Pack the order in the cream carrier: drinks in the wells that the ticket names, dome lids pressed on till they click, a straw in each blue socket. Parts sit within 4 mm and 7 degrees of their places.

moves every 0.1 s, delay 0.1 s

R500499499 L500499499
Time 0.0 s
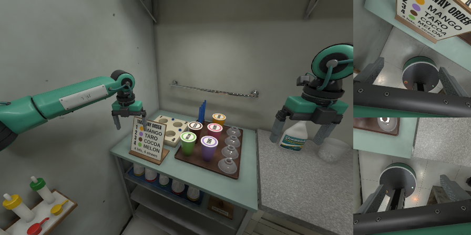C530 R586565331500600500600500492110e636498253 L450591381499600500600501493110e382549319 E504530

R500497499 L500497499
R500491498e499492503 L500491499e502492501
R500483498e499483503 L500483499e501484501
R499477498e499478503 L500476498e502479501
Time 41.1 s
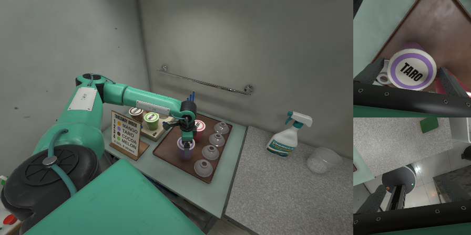C542 R630562265500600500576500436110e626494172 L511645360500600500499500600107e421568367 E540542

hold
L499499500
hold
L499499500500500500495
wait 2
L499490499
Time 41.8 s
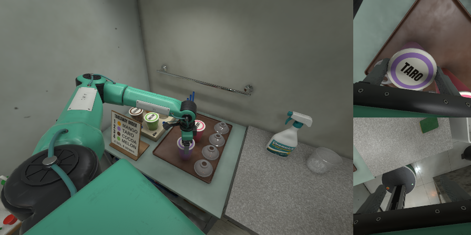C542 R630562265500600500576500436110e626494172 L511645360500600500499500600088e421568367 E540542

L499482500
L497479506
L494480514
L488482526
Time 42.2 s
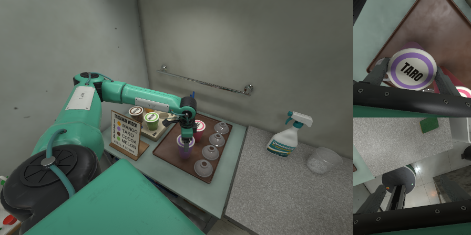C542 R630562265500600500576500436110e625494172 L510638362500600500499500600088e418565366 E540542

L483485537
L480486544
L479487548e488493495
L479487548e493492497
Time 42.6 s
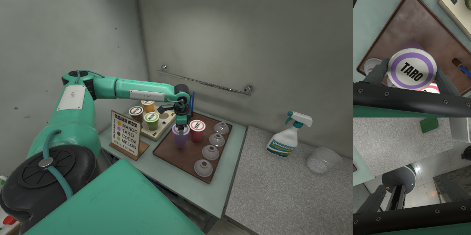C542 R630562265500600500576500436110e626494172 L502633380500600499499501600088e411563363 E540542

L479487547
L479487548
L478488548
L477490547
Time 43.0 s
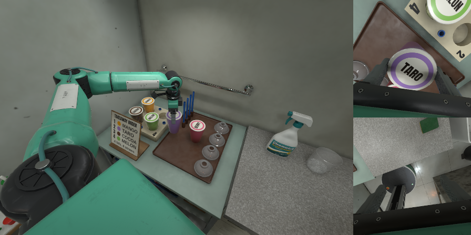C542 R630561265500600500576500436110e626494172 L493628401500600499499501600088e409561362 E540542

L478490547
L478491546
L477494544e510496505
L479497538501500500500
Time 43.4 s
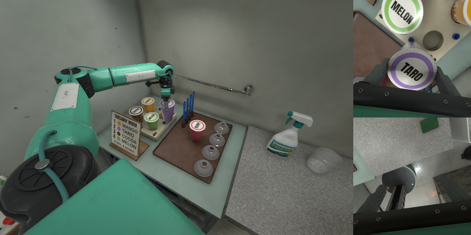C542 R630561265500600500576500436110e626494171 L482626422500600499499501600088e412560363 E540542

L484498529
L490503516
L496506505
L500503499
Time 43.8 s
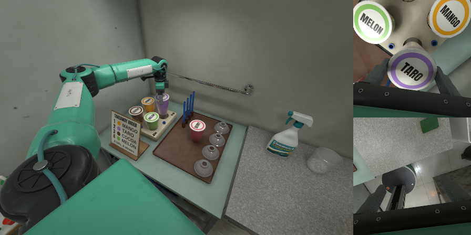C542 R630561264500600500576500436110e626494171 L476627434500600500499500600088e414561364 E540542

L501499498
hold
hold
hold
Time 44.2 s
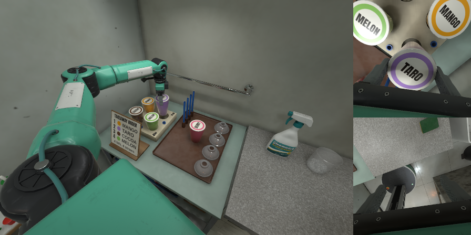C542 R630561264500600500576500436110e626494171 L476628434500600500499500600088e415561365 E540542

hold
L501496497
hold
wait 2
L500503497
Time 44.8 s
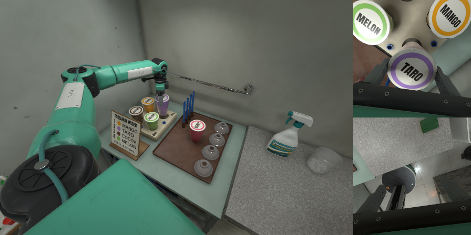C542 R630561264500600500576500436110e626494171 L476628434500600500499500600088e415561365 E540542

L501510497
L501518498
L501523499
L500522498
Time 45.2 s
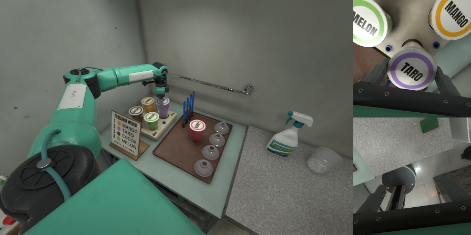C542 R630561264500600500576500436110e626494171 L477637433500600500499500600088e416564365 E540542

L499517498
L500511498
L500508498500500500516
hold
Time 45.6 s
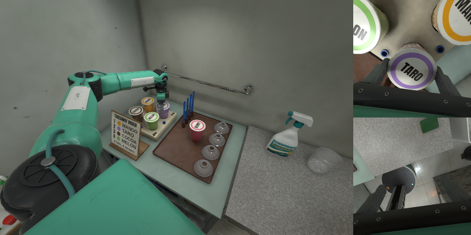C542 R630561264500600500576500436110e626494171 L477644433500600500499500600096e417566365 E540542

hold
hold
hold
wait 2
L500490498
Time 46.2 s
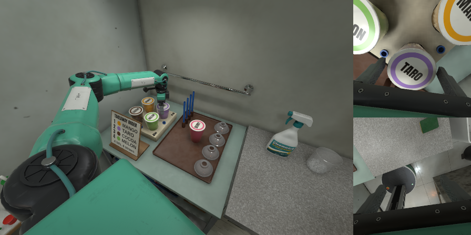C542 R630561265500600500576500436110e626494172 L477644433500600500499500600104e417566365 E540542

L500481498
L502477495
L505477489500500500493
L513480478
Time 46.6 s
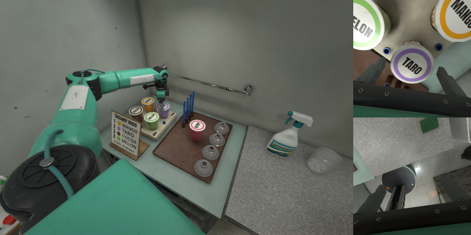C542 R630561265500600500576500436110e626494172 L477637432500600500499500600104e415563365 E540542

L521485467500500500487
L527490459
L530493456500500500491e503496502
L533495455e508496504
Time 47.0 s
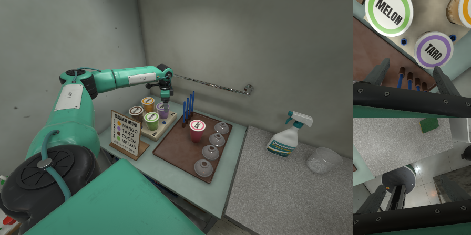C542 R630561265500600500576500436110e626494172 L487631418500600500499500600080e413562364 E540542

L535497456500500500491
L538498461
L543498467499500500496
L548499474
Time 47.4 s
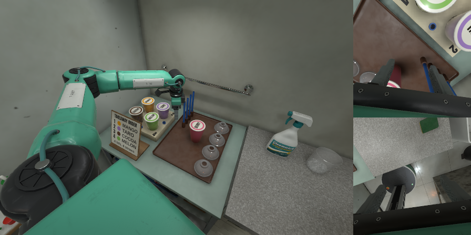C542 R630561265500600500576500436110e626494172 L504630401500600501499499600066e420562367 E540542

L551500480
L552502485e547502512
L552504488e550502510
L552508491
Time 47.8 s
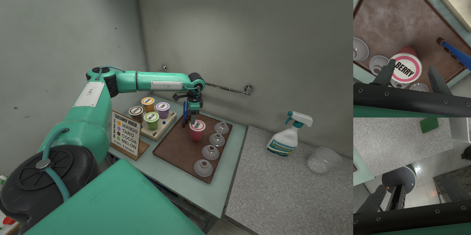C542 R630562265500600500576500436110e625494172 L526632393500600500499500600066e439564372 E540542

L551514492
L548520494
L545526495
L537529495
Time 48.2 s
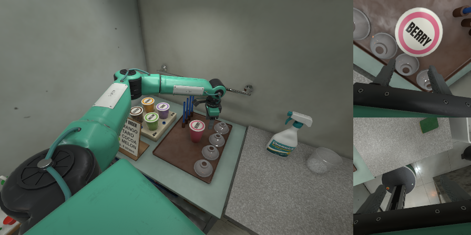C542 R630562265500600500576500436110e625494172 L548639390500600500499500600066e461569373 E540542

L529528496
L518522497
L508515498
L502507499
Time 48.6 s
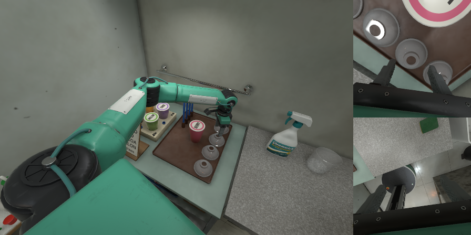C542 R630562264500600500576500436110e625494172 L560651389499600500499500600066e471574371 E540542

hold
hold
hold
hold
hold
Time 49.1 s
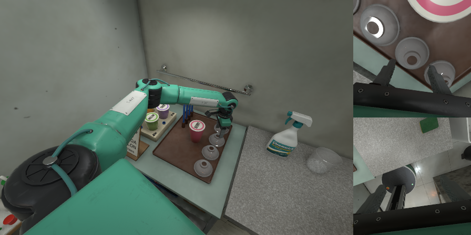C542 R630562264500600500576500436110e625494172 L560652389500600500499500600066e471575371 E540542

L498500500
hold
L498499500
hold
hold
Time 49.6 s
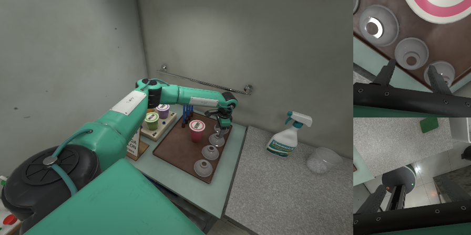C542 R630562264500600500576500436110e625494172 L560652389500600500499500600066e471575371 E540542

L499504499500500500486
L499510499
L499515499
L500516499
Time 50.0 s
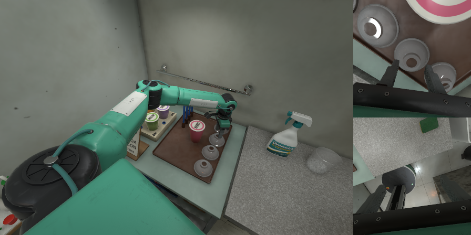C542 R630562264500600500576500436110e625494172 L560656389500600500499500600052e472577370 E540542

L499514499
L499509500
L499504500
hold
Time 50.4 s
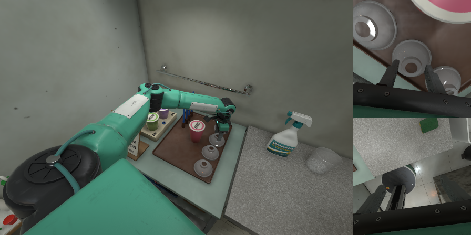C542 R630562264500600500576500436110e625494172 L560661389500600500499500600052e473579370 E540542

hold
L498499499500500500484
hold
hold
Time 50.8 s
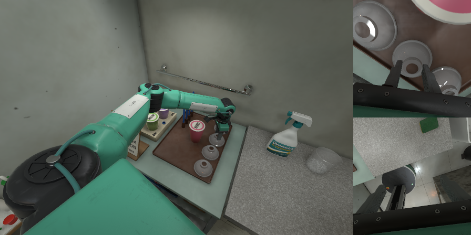C542 R630562264500600500576500436110e625494172 L560661389500600500499500600039e472579370 E540542

hold
L499499500500500500495
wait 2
L500491499
L499480499
L498468500
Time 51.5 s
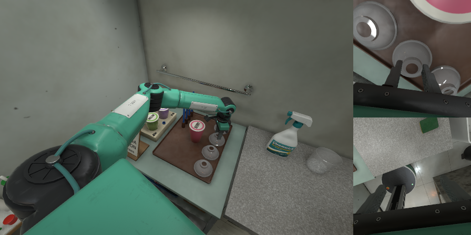C542 R630562264500600500576500436110e625494172 L560657389500600500499500600039e472577370 E540542

L497458501
L496451502e493475504
L492448504
L486451504
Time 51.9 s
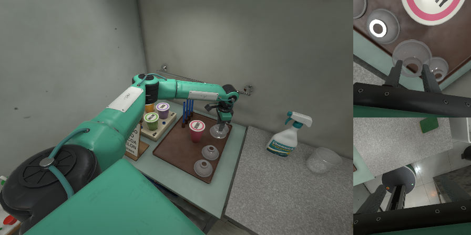C542 R630562264500600500576500436110e625494172 L558637390500600500499500600039e468567372 E540542

L479457504
L468468505
L456481505
L449491505
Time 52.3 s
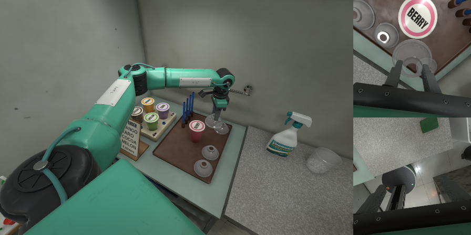C542 R630562264500600500576500436110e625494172 L545623392500600500499500600039e453561374 E540542

L447496506
L446498506
L447498506
L448498509500500500500
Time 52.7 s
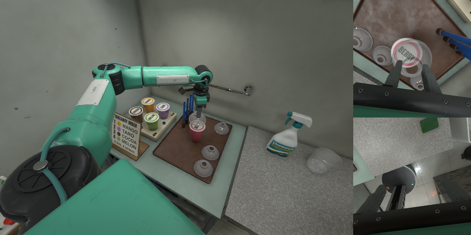C542 R630562264500600500576500436110e626494172 L522622395500600500499500600039e432561371 E540542

L448498512
L449498516e464496488
L451498521
L454498526
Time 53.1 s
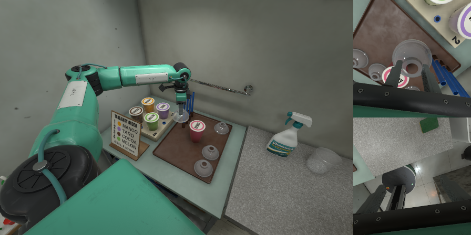C542 R630562265500600500576500436110e626494172 L500621402500600500499500600039e415559365 E540542

L457499530
L459499532
L460499534
L462499536
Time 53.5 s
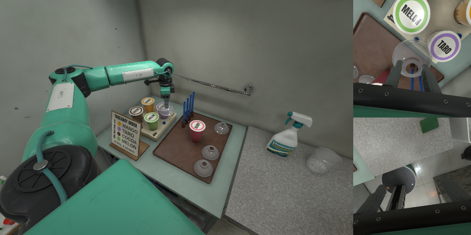C542 R630562265500600500576500436110e626494172 L481621417500600499499501600039e407560361 E540542

L462499536
L463499536e501498501
L463498537e505496503
L464497537
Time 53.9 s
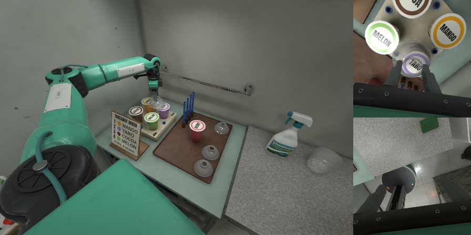C542 R630562265500600500576500436110e626494172 L464621433500600499499501600039e407559361 E540542

L466498535
L472499529
L478500522
L487504513
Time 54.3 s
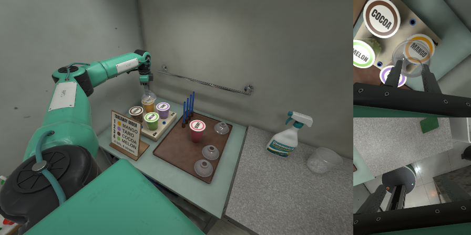C542 R630561265500600500576500436110e626494172 L451621447500600499499501600039e411559363 E540542

L495506504501500500500
L500504500
hold
hold
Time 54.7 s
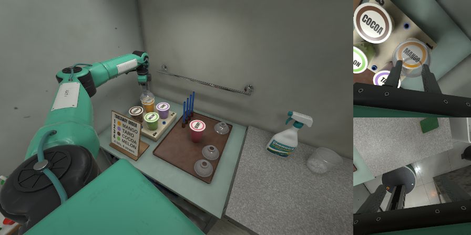C542 R630561265500600500576500436110e626494172 L450624449500600500499500600039e412560364 E540542

hold
L500498498
hold
L501498497
hold
L501498498
hold
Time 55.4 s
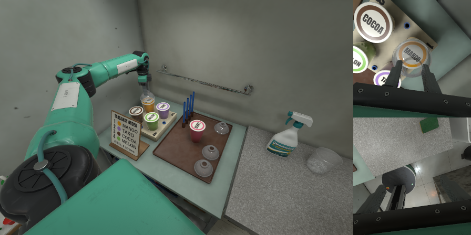C542 R630561265500600500576500436110e626494172 L450623448500600500499500600039e412560363 E540542

hold
L500506499499500501500
L499513499499500503500
L499514499
L500512499
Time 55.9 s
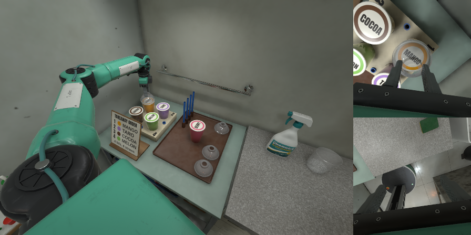C542 R630562265500600500576500436110e626494172 L450628449497600499499501600039e414562364 E540542

L500510498500500500500
L500509498
L500509498
L500513499
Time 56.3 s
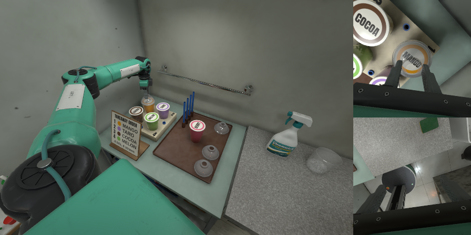C542 R630562265500600500576500436110e626494173 L450631449498600500499500600040e414563365 E540542

hold
L499511498
L499511498
hold
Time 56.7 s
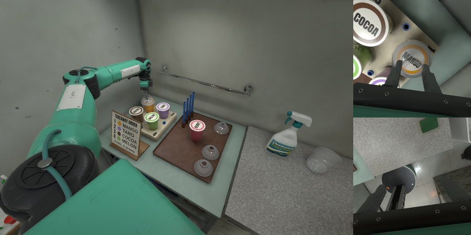C542 R630562265500600500576500436110e626494173 L450631450498600500499500600039e415563366 E540542

L499510498
L499504498
L499499499499500500515
L499498498
L500498498499500500500
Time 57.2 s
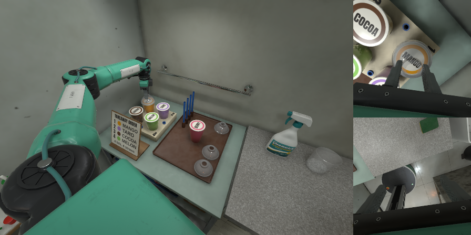C542 R630562265500600500576500436110e626494172 L450631449497600499499501600053e414563365 E540542

hold
L500496498
L500490498
L502484498
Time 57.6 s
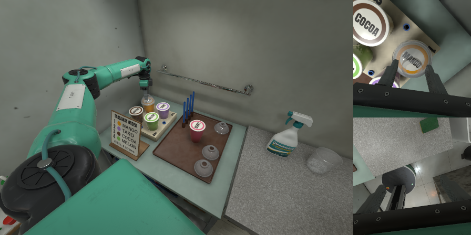C542 R630561265500600500576500436110e626494172 L450631449497600498499502600054e414562365 E540542

L509482496500502500500
L517484493500505501500
L527486490501510501500
L534488488501515501503
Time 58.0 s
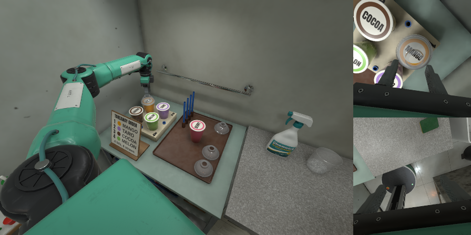C542 R630561265500600500576500436110e626494172 L455624447497600499504502600054e415560365 E540542

L537489487500517501500
L539489486500518502500
L540489485501518502500e516493507
L542490485501518501503
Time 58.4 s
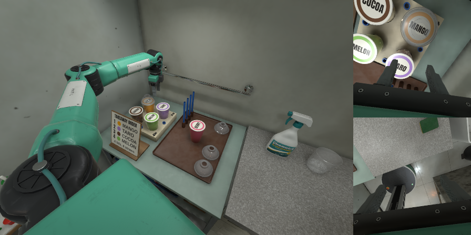C542 R630561265500600500576500436110e626494172 L472620442494600500530501595057e420558367 E540542

L543490484500518501500
L544490484500518501500
L545489484501518501500
L545490484501518501503
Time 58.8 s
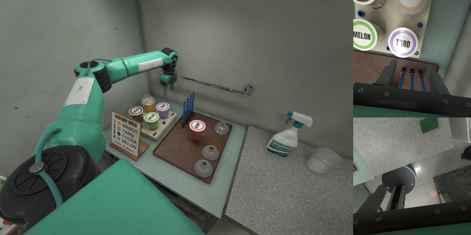C542 R630562265500600500576500436110e626494172 L491616436493600503555501583060e429557370 E540542

L544492484501518500500
L544494484501518500500
L543498484501518501500
L541502484502518501500
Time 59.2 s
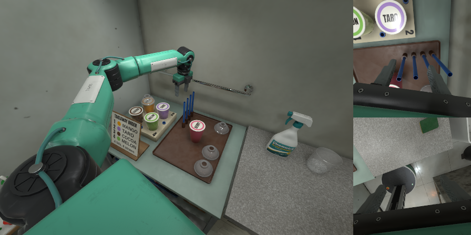C542 R630562264500600500576500436110e625494172 L511613429493600506576501565063e440556372 E540542

L539506485502518500500
L538510486501518500503e529502502
L536515486501518500500e529504503
L535518487502517500500e528508501
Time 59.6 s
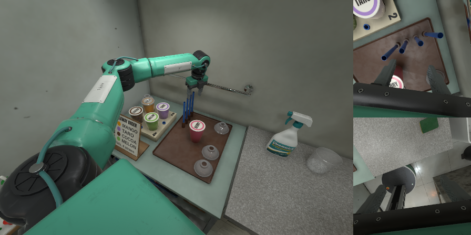C542 R630561264500600500576500436110e625494172 L528617424494599510591501541066e451557373 E540542

L534522487502518500500e527510500
L534524488501518500500
L533524489501518500500
L532525489502518499500
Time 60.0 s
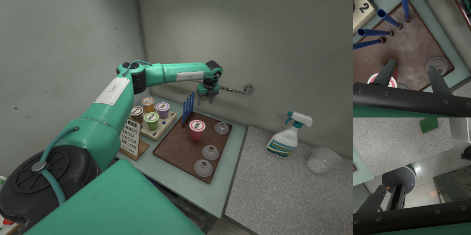C542 R630562264500600500576500436110e625494172 L544627419497599513599501515066e462562373 E540542

L532525490502518499500
L531524491502518500500
L531523491502518499500
L530523491501517499500
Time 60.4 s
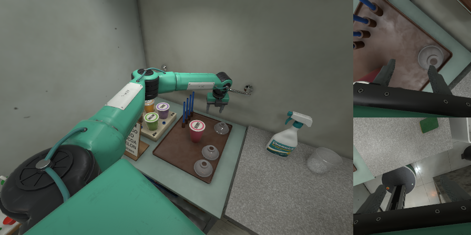C542 R630562264500600500576500436110e625494172 L558638415501599516599501487066e473568371 E540542

L528523492501514499500
L526523493501511499500
L518519495501507500500
L509513497
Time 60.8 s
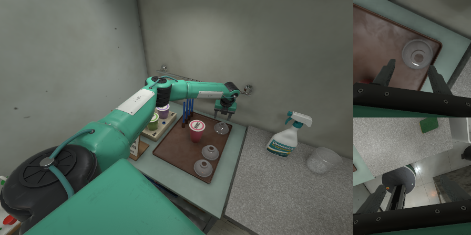C542 R630562264500600500576500436110e625494172 L570649412505599516595500468066e484574368 E540542

L503506499
hold
hold
hold
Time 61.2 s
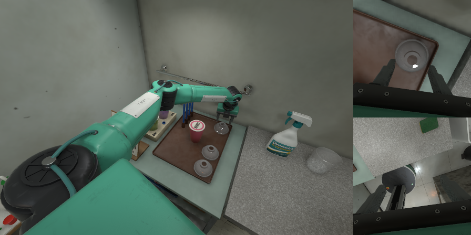C542 R630562264500600500576500436110e625494171 L572652412505599516594501467066e486575367 E540542

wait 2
L498499500
hold
L498500500
hold
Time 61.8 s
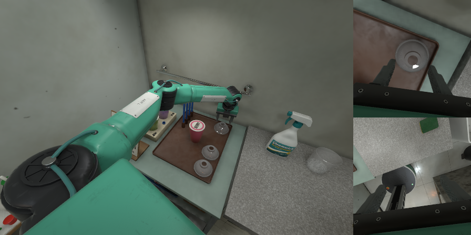C542 R630562264500600500576500436110e625494172 L572652412505598516594501467066e486575367 E540542

hold
hold
L499504499500500499486
L500509499
L500513500
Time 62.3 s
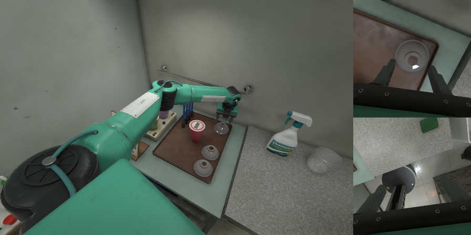C542 R630562264500600500576500436110e625494172 L572654412506598516594500467055e486576367 E540542

L501515501
L501513501
L500509501
hold
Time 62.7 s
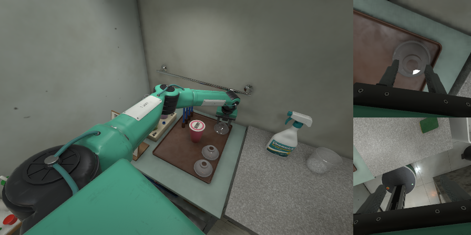C542 R630562264500600500576500436110e625494171 L573660412506598516594500467052e488579365 E540542

hold
L499498499500500500483
hold
L499499499
